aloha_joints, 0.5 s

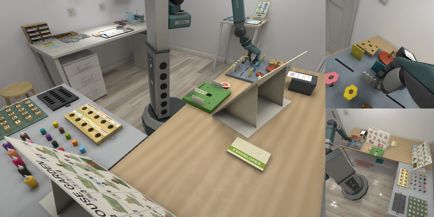R joints 47 60 101 -20 17, 480 -410 843, 16 9 -98, 50 -87 1, 0, tips 15 39 124, 24 53 126, 7 54 125. Torso joints 749. Base. Camera -529 -1293 1357, 27 74 -62, 94 -35 -2
[0.815, 1.051, 1.764, -0.348, 0.299, 0.00, 0.015, 0.039, 0.124, 0.024, 0.053, 0.126, 0.007, 0.054, 0.125, 0.749, 0.000, 0.000, 0.000]

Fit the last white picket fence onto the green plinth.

[0.814, 1.001, 1.791, -0.324, 0.299, 0.00, 0.016, 0.046, 0.122, 0.023, 0.049, 0.125, 0.006, 0.052, 0.125, 0.749, 0.000, 0.000, 0.000]
